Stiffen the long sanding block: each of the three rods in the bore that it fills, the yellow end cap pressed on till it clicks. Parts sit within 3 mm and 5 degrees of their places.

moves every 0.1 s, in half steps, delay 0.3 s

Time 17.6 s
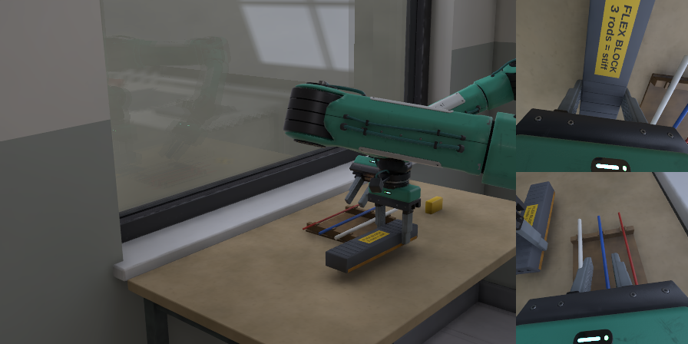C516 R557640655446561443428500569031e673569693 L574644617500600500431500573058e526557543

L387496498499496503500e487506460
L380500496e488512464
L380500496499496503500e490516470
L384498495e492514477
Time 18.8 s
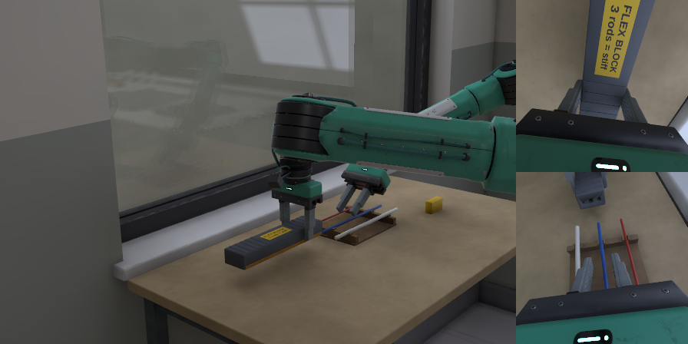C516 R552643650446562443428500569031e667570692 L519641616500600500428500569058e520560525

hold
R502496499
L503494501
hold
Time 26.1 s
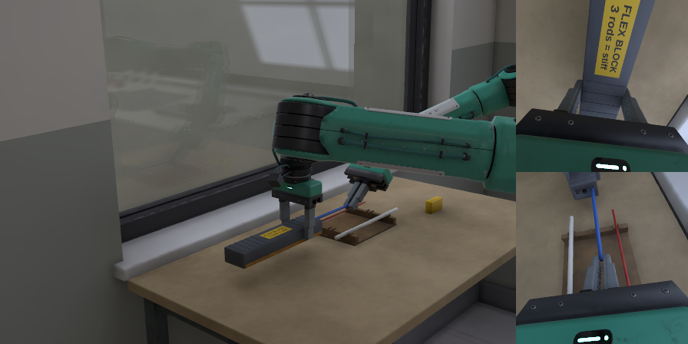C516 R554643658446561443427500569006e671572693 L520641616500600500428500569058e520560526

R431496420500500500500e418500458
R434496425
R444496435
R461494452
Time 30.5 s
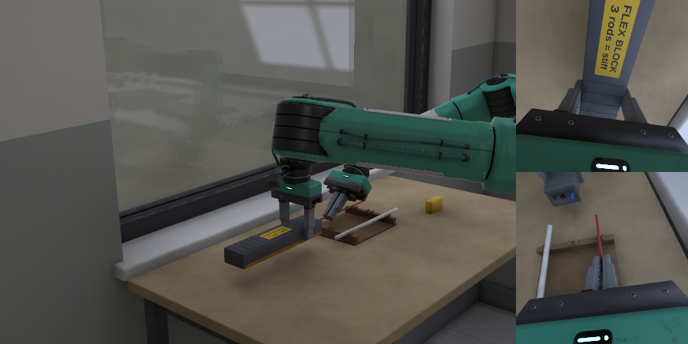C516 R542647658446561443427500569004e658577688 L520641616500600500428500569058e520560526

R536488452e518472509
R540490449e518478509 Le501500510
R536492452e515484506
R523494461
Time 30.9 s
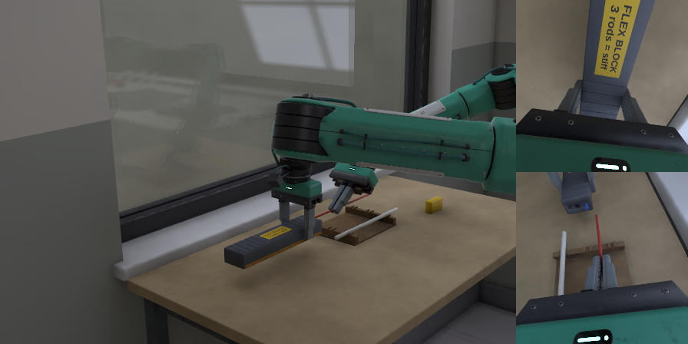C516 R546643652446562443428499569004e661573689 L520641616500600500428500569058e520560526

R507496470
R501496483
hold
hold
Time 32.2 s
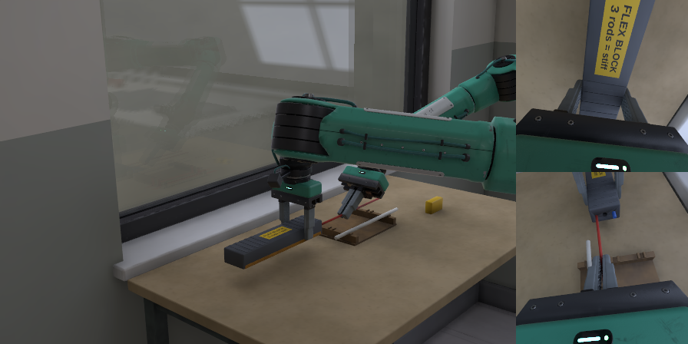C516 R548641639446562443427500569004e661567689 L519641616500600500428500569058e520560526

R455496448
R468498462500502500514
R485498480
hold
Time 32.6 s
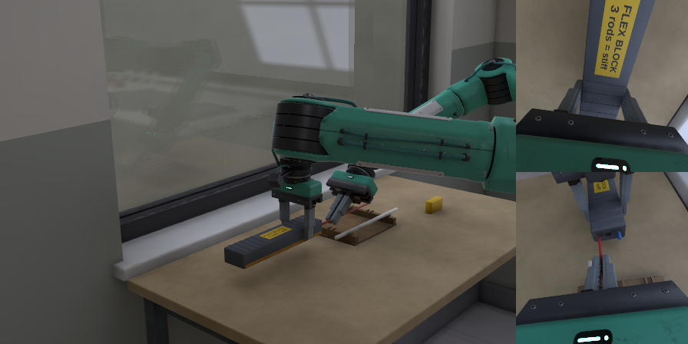C516 R539641629446561442427500568004e651568684 L520641616500600500428500569058e520560526

hold
R505496503
R518496515e511496507
R532498531e527498518 Le502498506
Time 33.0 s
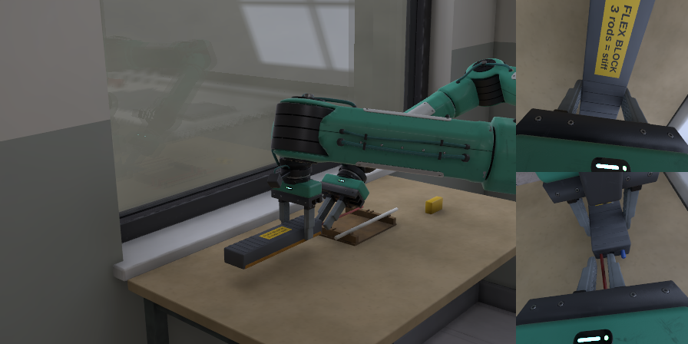C516 R535642624446561442427500569018e646568681 L520641616500600500428500569058e520560526

R549498551
R564498565
R572500575
R574500576
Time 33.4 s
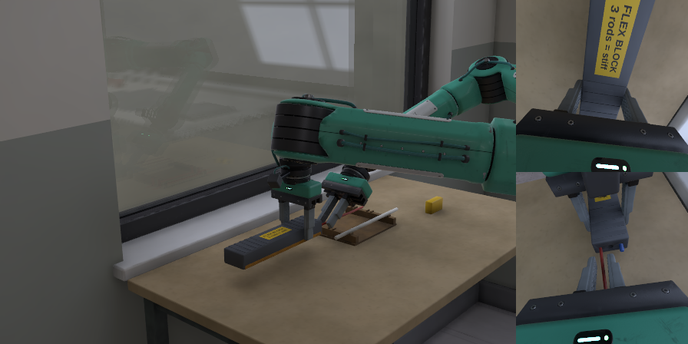C516 R538641628446561443427500569018e649567683 L519641616500600500428500569058e520560526

R571502571
R562504565502498499500e562508521
R548506549e542504513
R532504533
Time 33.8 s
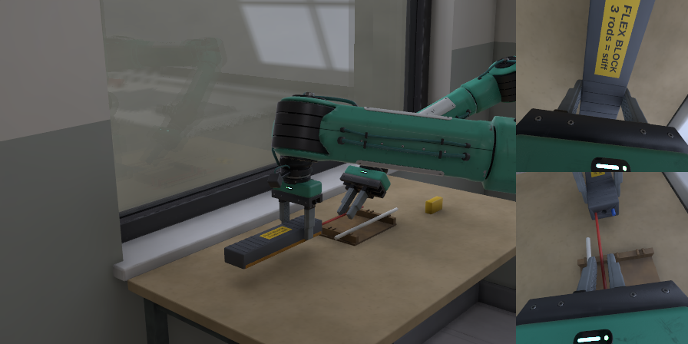C516 R552642643446561442427500569018e665568691 L520641616500600500428500569058e520559526

R518502517500500500500
hold
hold
hold
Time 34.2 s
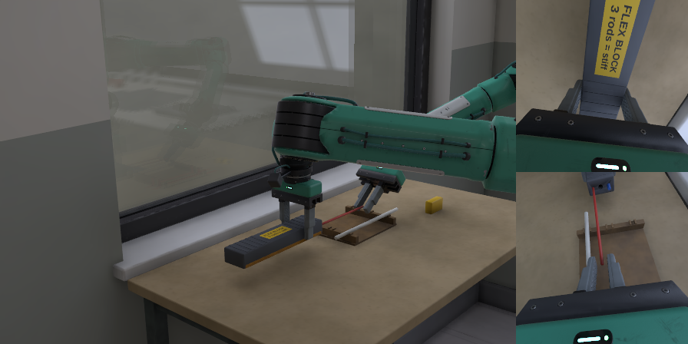C516 R563643654446562442427500568018e677569695 L520641616500600500428500569058e520559526

R501498497500500500482
hold
hold
hold
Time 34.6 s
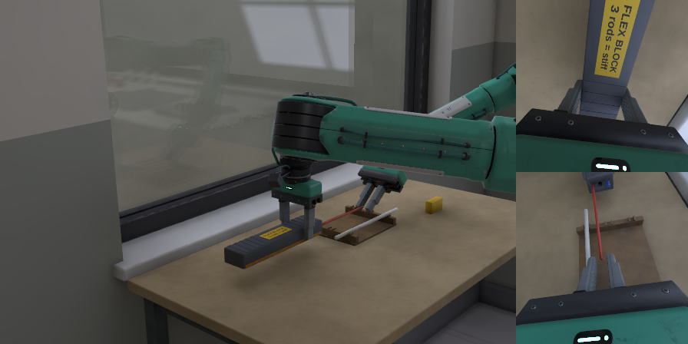C516 R564643655446562442427500568012e678570695 L520641616500600500428500569058e520559526

R492496490
R476496472
R456496452
R441498433
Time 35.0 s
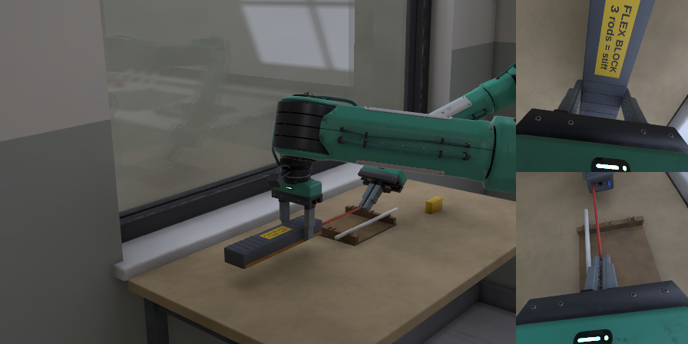C516 R563643655446562442427500568004e678570695 L520641616500600500428500569058e520559526

R432496424
R428496419e413492462
R431496422e416494459
R438496428
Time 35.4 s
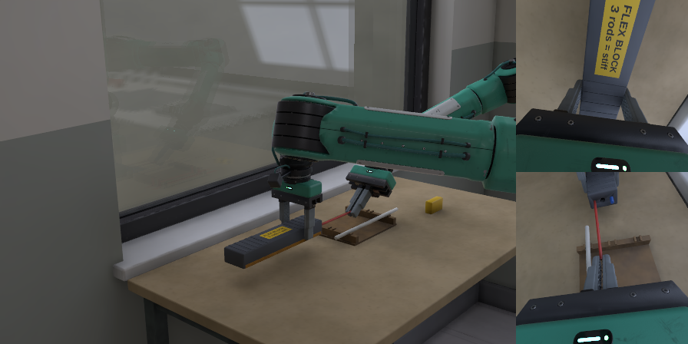C516 R553643643447562442427500568004e668569692 L520641616500600500428500569058e520559526

R451496443
R466494461
R482496479
hold
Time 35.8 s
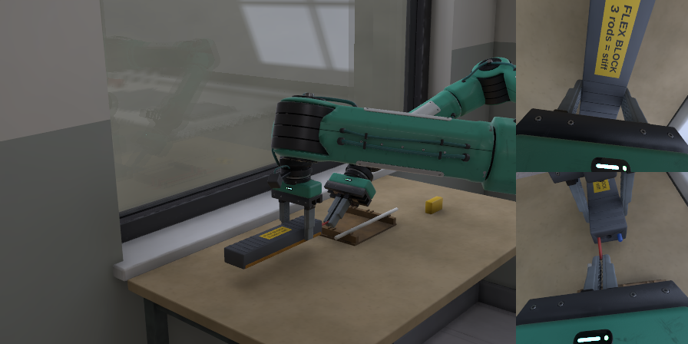C516 R538643628447562442427500568004e650568684 L519641616500600500428500569058e520560526

hold
hold
R501498496500500500511
hold
hold
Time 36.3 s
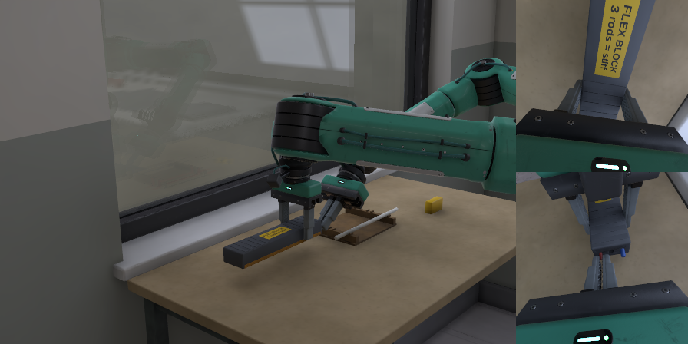C516 R534642624446562443427500568004e645568680 L519641616500600500428500569058e520559526

hold
R511498509
R527498525
R548498541500500500505
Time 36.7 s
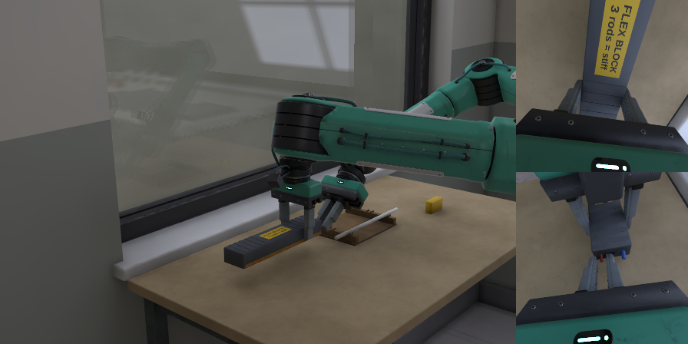C516 R534642624446562443427500568015e644568680 L519641616500600500428500569058e520560526

R567498553
R580498555501502502508
R584500550e578496537
R575500540500500500504
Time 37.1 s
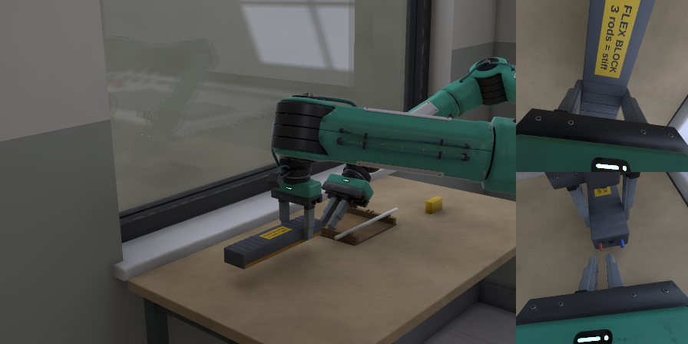C516 R541643630446562443427500568020e654568686 L519641616500600500428500569058e520560526

R556500528
R535500516
R515498508
R504498501
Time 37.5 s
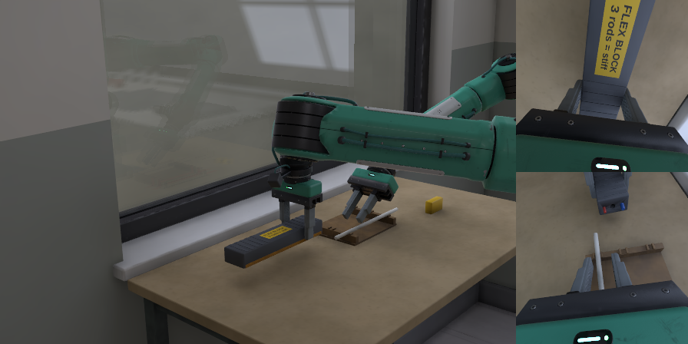C516 R556643639445562443428499569030e667566691 L520641616500600500428500569058e520559526

hold
hold
R501512496500500500497
R497528492498500501493
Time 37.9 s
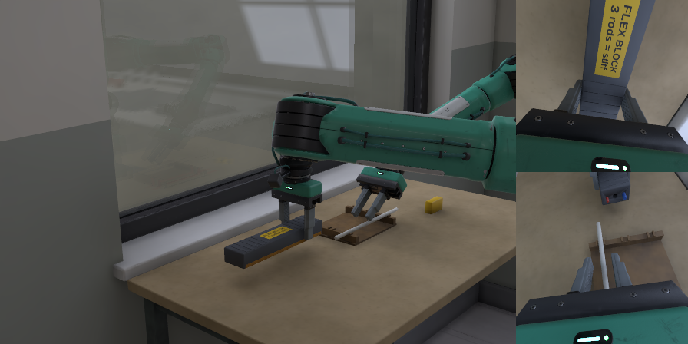C516 R560643642446562443428500569030e671566693 L520641616500600500428500569058e520559526

R497534492
R498528494500500500500
R499514498
hold
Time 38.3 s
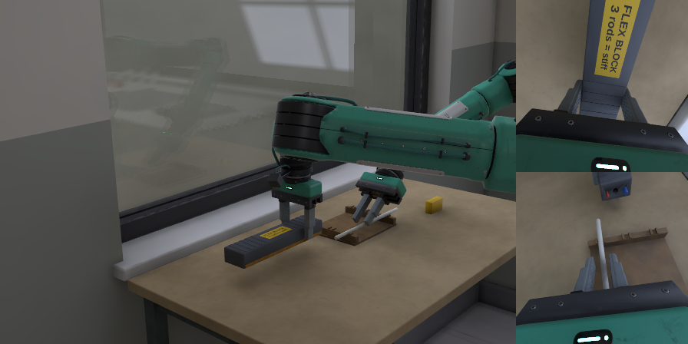C516 R560648641446561442427500569023e670571693 L520641616500600500428500569058e520559526

R502498499
R502498499500500500477
hold
R501498497
hold
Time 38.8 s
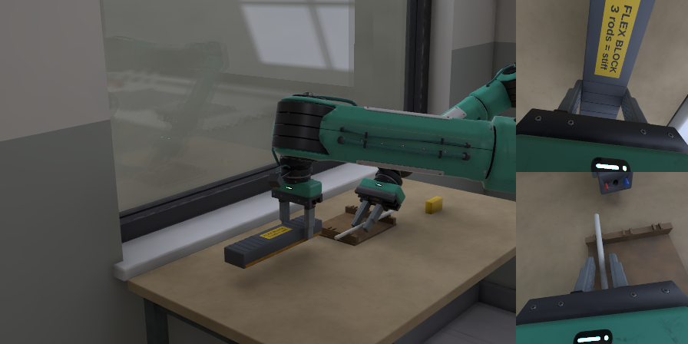C516 R559650640446561443428500569023e669572692 L520641616500600500428500569058e520559526

hold
hold
R502480499
R500464500
R491462505
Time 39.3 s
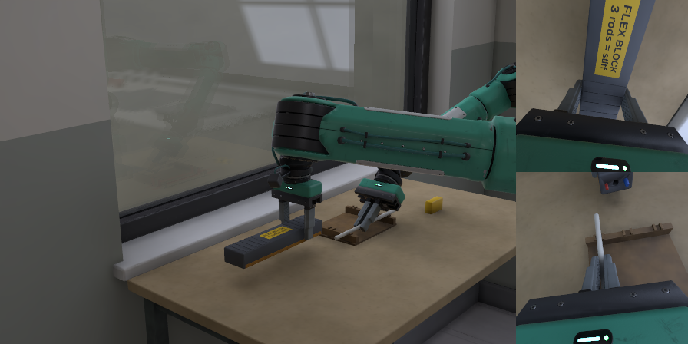C516 R559650640446561443427500569008e669572692 L520641616500600500428500569058e520559526

R480472511
R467480520
R459486522
R462490513e461506486
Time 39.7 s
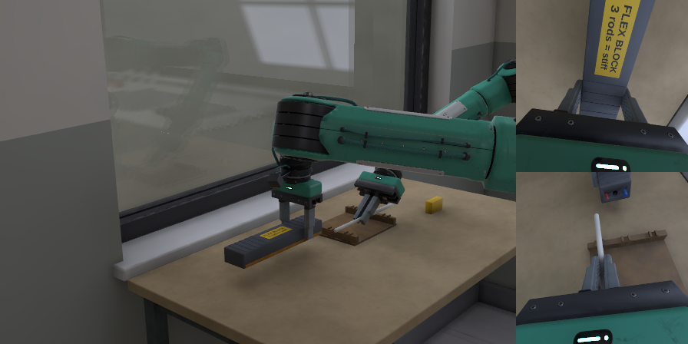C516 R558644641446561443428500569008e669569692 L520641616500600500428500569058e520559526

R471492501
R486494496503500501500
hold
R502498499
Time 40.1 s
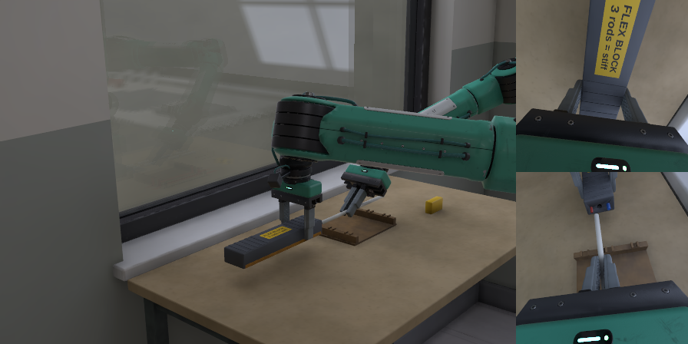C516 R550642645446561442427501569008e663569690 L520641616500600500428500569058e520559526

hold
hold
R496498493
R490498489498498501500
R489498487
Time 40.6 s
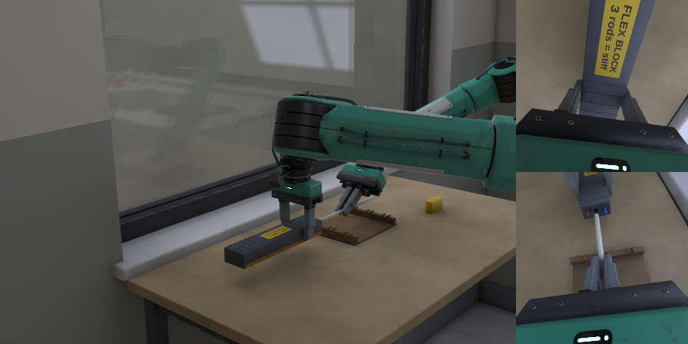C516 R548642645446562443427500569008e662569690 L520641616500600500428500569058e520559526

R491498486500500500500
R485498480
R477498470
R464498457
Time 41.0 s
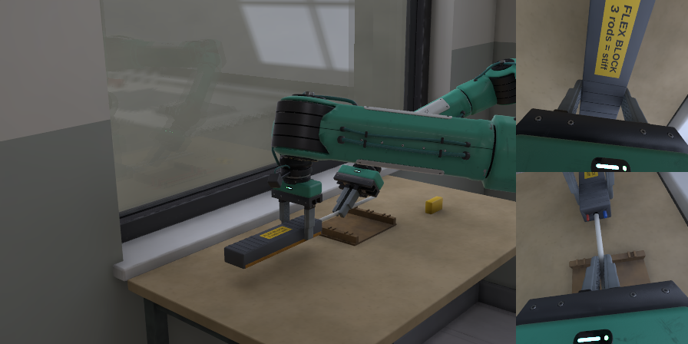C516 R546642643446561442427500568008e660570689 L520641616500600500428500569058e520559526

R455498450
R459498453
R471498463500500500514
R487496481
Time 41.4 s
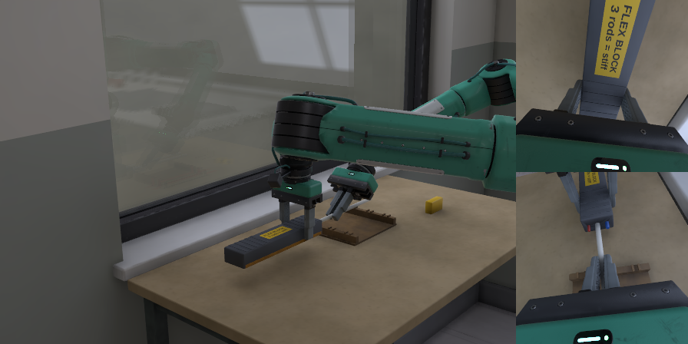C516 R541642637446561442427500568008e654569686 L520641616500600500428500569058e520559526

R498496494
hold
R505498503
R515498514
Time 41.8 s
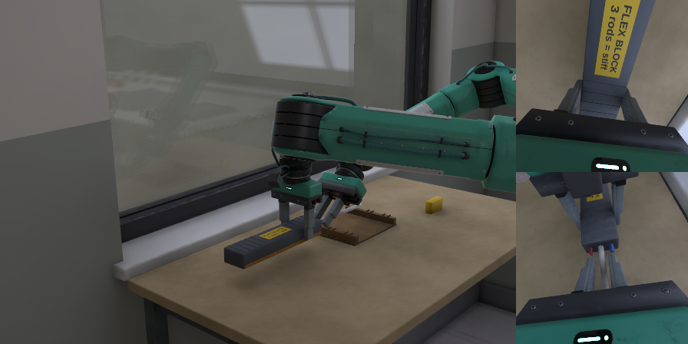C516 R534642629447562442427501568022e647570681 L519641616500600500428500569058e520559526

R531498530
R548498549e545502527 Le502502506
R562498564e560502533
R569498574e571504535
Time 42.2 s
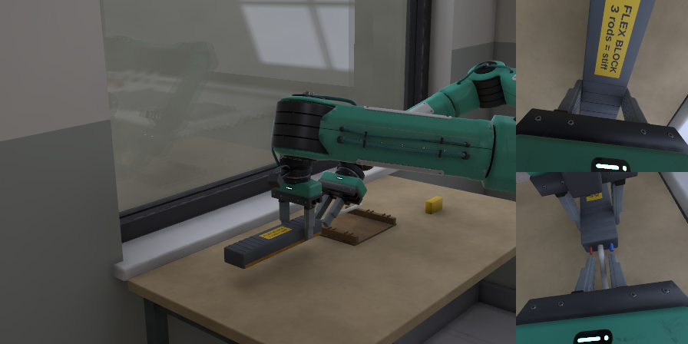C516 R536642631446562442427500568022e650570683 L519641616500600500428500569058e520559526

R572498577
R571502571
R562506564
R548506547
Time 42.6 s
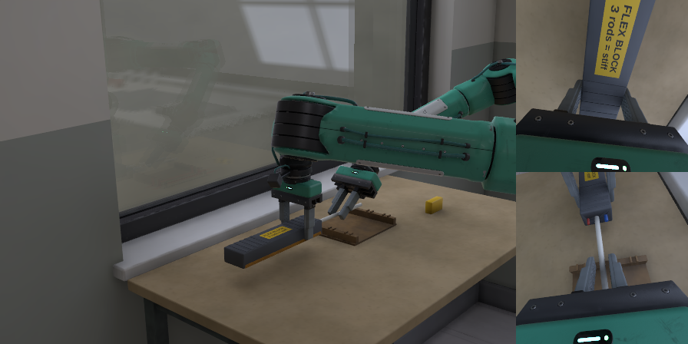C516 R547642643446561442427500568022e661569689 L520641616500600500428500569058e520559526

R534504533
R518500515
R506498504
hold
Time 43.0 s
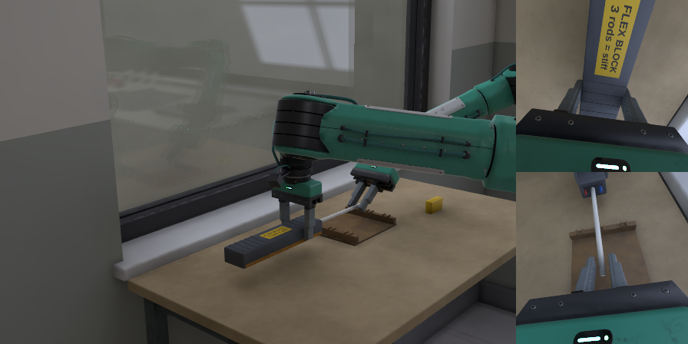C516 R561643658446561442427500568022e677572695 L520641616500600500428500569058e520559526

hold
R501498497500500500478
hold
hold
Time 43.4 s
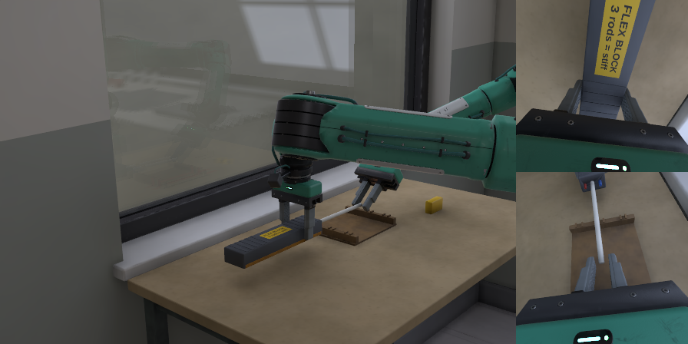C516 R562643659446561442427500568022e677572695 L520641616500600500428500569058e520559526

hold
R499498496
R485498482
R468496462e458494489
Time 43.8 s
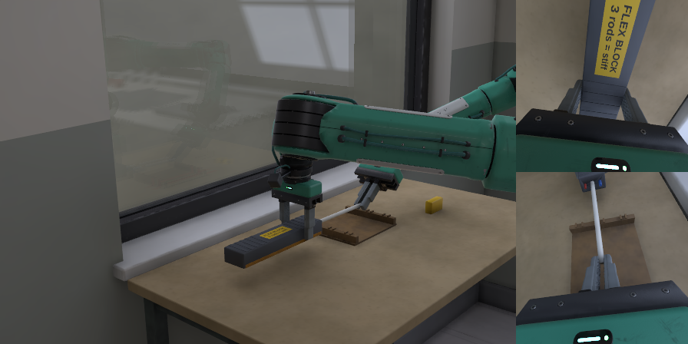C516 R562643659447561442427501568008e677572695 L520641616500600500428500569058e520559526

R450496441
R438496428503500501500
R431496420
R431496420
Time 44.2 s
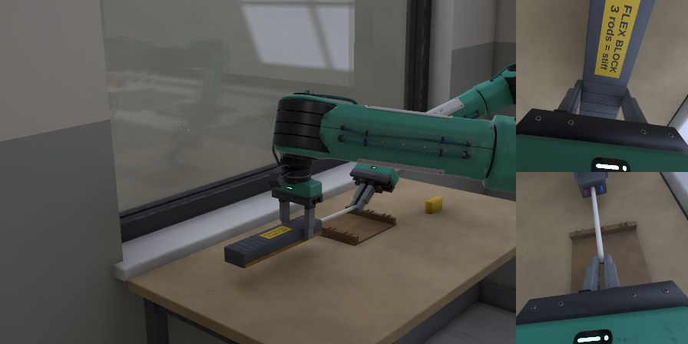C516 R557643654446561442427501568008e673571694 L520641616500600500428500569058e520559526

R434498425
R444498435e432502462
R461498452
R477496470500500500510
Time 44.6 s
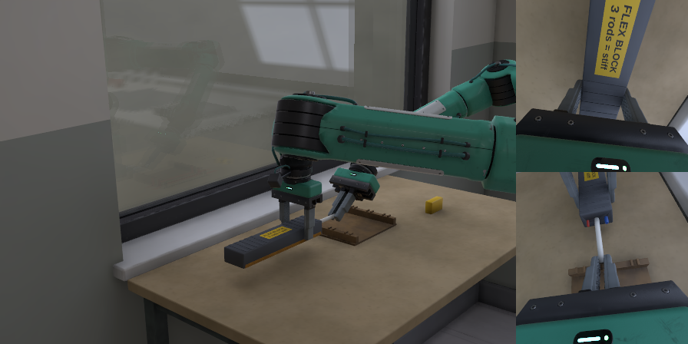C516 R542643638446562443427500568008e657570687 L520641616500600500428500569058e520559526

R490500484
hold
hold
R505496503
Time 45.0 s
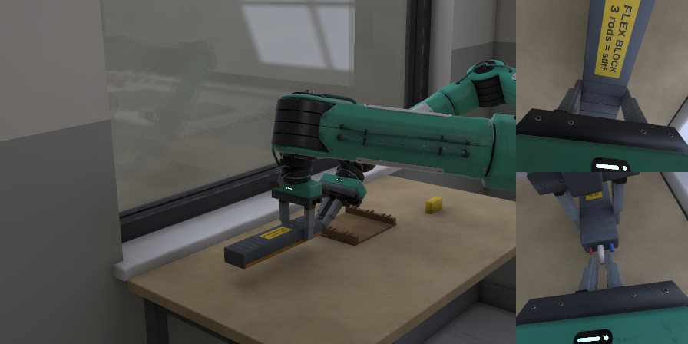C516 R534643629446562443427500568018e646569681 L520641616500600500428500569058e520559526

R518496515
R528498526
R525498525
R515498512
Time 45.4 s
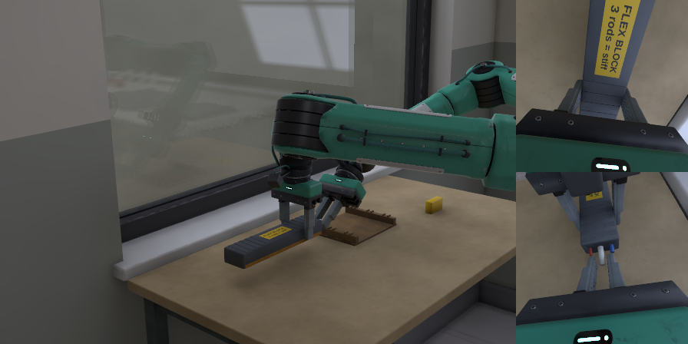C516 R534643629446562443427500568018e646570681 L519641616500600500428500569058e520559526

hold
R502498499
R502498499500500500482
hold
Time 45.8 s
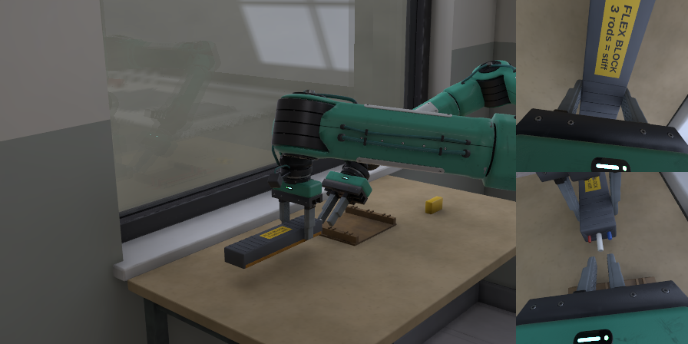C516 R538643633446562443427500568018e650570684 L520641616500600500428500569058e520559526

hold
hold
R501498497
R491498486
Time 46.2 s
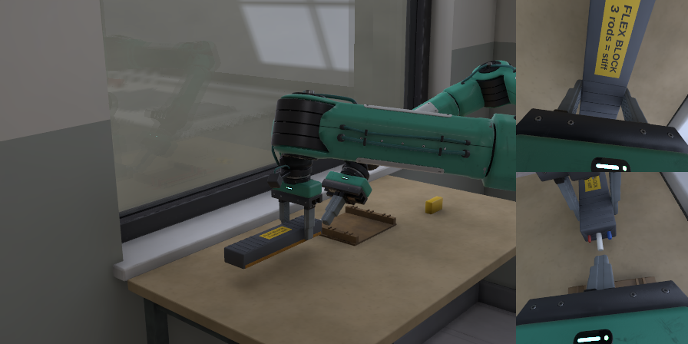C516 R538643633446562443427500568000e650570684 L520641616500600500428500569058e520559526

R481498475
R478496474
R482496479
hold
R501498496
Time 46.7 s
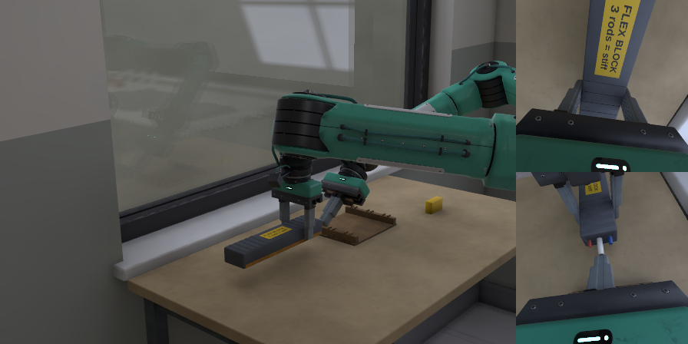C516 R535643630446562443427500568000e647570681 L520641616500600500428500569058e520559526

hold
hold
R515494514500508500500
R534488533500518500514
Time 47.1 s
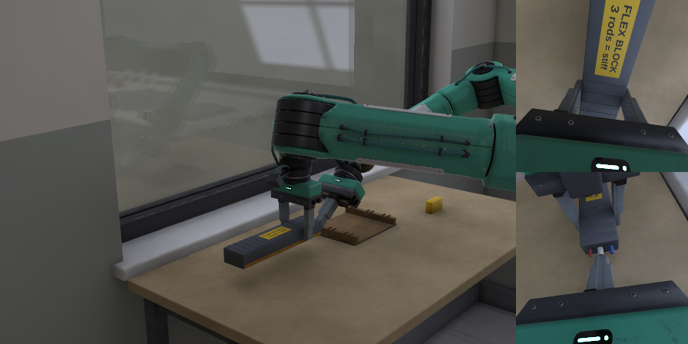C516 R533643628446562443427500568000e645570680 L519641616500600500428500569058e520559526

R558486552501530502500
R576488561499538503530
R590494565498548501500
R597498562500554500531
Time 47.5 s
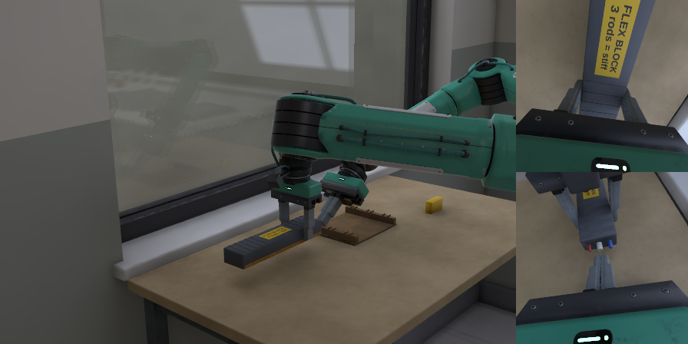C516 R536642632443562446432500573010e649567683 L519641616500600500428500569058e520559526

R600500557500556500500e537400490
R602502558500558500519e532422487
R603504562499560498500e547460503
R606502563499558498504e566496520
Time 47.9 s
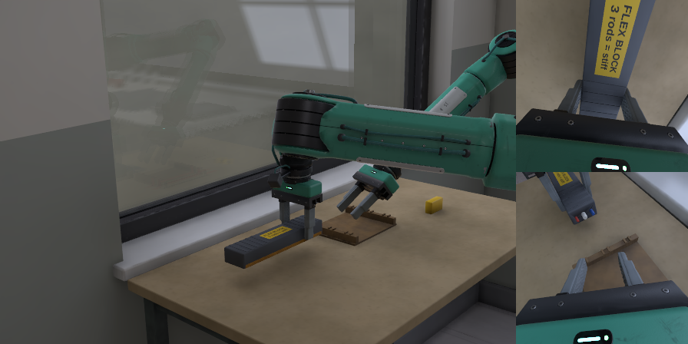C516 R557641647426561472465500594066e665544687 L520641616500600500428500569058e520559526

R608506563500558500500e580522532
R607504561502558499500e595548537
R609504560502558499500e610576537
R609506560500558500500e618592532
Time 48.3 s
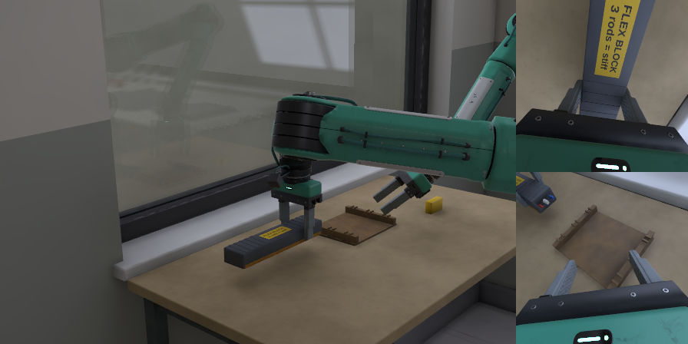C516 R577641658421561502503501600084e675539689 L519641616500600500428500569058e520559526

R603504556500556500500e613596521
R595502550500550500500e600586508
R576502538500538500500e574562500
R551502527500526500500e547544497
